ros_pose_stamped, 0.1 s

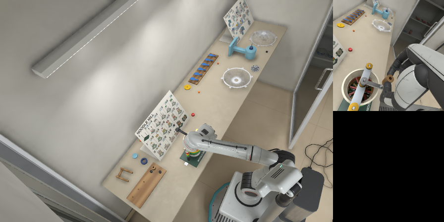R 423 -84 255, 20 -7 -98, -24 -97 2, 7, tips 25 46 154, 26 83 156, 9 64 89, -15 60 80, -31 60 72. Base. Camera 74 533 1527, 41 -44 -80, -85 -50 -16
pose: {position: {x: 0.4227, y: -0.0837, z: 0.2548}, orientation: {x: 0.988, y: -0.118, z: 0.102, w: 0.021}}
gripper: {position: 0.0068}
thumb: {thumb_x: 0.0246, thumb_y: 0.0457, thumb_z: 0.1539}
index: {index_x: 0.0256, index_y: 0.0831, index_z: 0.1563}
middle: {middle_x: 0.0094, middle_y: 0.0644, middle_z: 0.0890}
ring: {ring_x: -0.0146, ring_y: 0.0602, ring_z: 0.0799}
little: {little_x: -0.0312, little_y: 0.0595, little_z: 0.0721}
base: {forward: 0.0000, left: 0.0000, turn_left: 0.000}

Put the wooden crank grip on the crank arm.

pose: {position: {x: 0.4235, y: -0.0845, z: 0.2466}, orientation: {x: 0.987, y: -0.117, z: 0.104, w: 0.021}}
gripper: {position: 0.0000}
thumb: {thumb_x: 0.0248, thumb_y: 0.0510, thumb_z: 0.1519}
index: {index_x: 0.0266, index_y: 0.0774, index_z: 0.1539}
middle: {middle_x: 0.0094, middle_y: 0.0644, middle_z: 0.0889}
ring: {ring_x: -0.0149, ring_y: 0.0606, ring_z: 0.0798}
little: {little_x: -0.0306, little_y: 0.0595, little_z: 0.0719}
base: {forward: 0.0000, left: 0.0001, turn_left: 0.000}
